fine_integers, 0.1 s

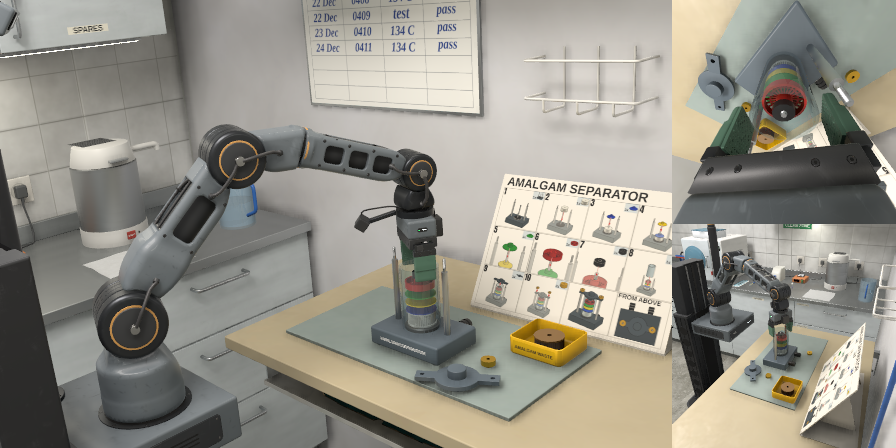R 561 -193 173, 1 0 -100, 55 83 0, 85. Base. Camera -457 -1121 690, 63 72 -29, 73 -68 -9
56070,-19335,17327,9033,30003,-18,8492,0,0,0

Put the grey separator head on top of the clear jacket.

54923,-20104,20088,6652,30622,-8,4792,0,0,-1
